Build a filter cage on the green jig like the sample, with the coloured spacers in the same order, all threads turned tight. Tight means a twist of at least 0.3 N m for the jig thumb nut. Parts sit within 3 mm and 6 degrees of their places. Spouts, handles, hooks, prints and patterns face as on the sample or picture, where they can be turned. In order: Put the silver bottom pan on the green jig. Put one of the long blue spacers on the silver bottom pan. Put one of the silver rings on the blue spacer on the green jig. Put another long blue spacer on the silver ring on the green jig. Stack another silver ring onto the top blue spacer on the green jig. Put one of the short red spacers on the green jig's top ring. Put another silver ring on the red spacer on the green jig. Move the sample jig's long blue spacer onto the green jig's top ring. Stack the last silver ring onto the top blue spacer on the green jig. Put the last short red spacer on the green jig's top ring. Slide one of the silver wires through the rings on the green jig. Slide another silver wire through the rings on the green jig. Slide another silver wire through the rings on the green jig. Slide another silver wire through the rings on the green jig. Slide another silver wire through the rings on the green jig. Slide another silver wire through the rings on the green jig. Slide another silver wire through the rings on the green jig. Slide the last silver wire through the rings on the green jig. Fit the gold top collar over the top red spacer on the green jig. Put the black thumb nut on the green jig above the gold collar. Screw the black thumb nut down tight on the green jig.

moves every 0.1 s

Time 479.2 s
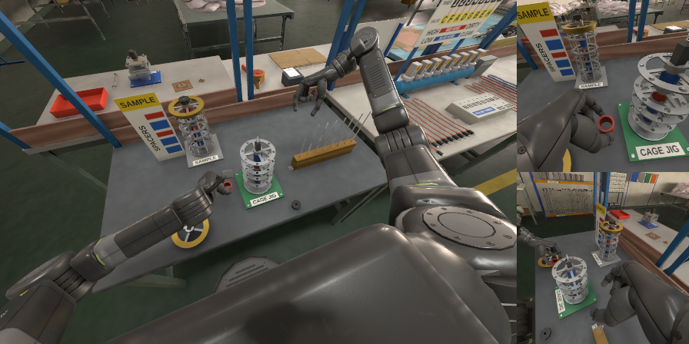C555 R540587378480586454409500541028t515517625i515577626m507544574r490540566l479539560e589576324 L473628330542587527553500415017t515477624i515433625m506456569r490459561l479460555e398601256 E479554

L497455527500514500500e490470524
L496457531500513500500e492469524
L502457530500510499500e499471527
L511456526501507499500e508474530
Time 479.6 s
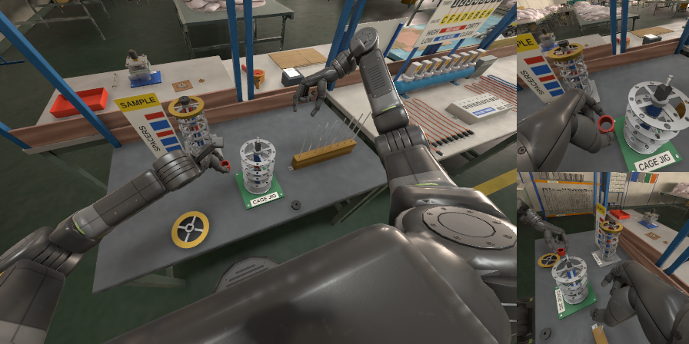C555 R540587378480586454409501541028t515517625i515577626m507544574r490540566l479539560e589576324 L473611341546587519538500408017t515477624i515433625m506456569r490459561l479460555e396590266 E479554

L520455521501505500500
L526453518501503500500
L528454516500502500500
L529455516500502500500
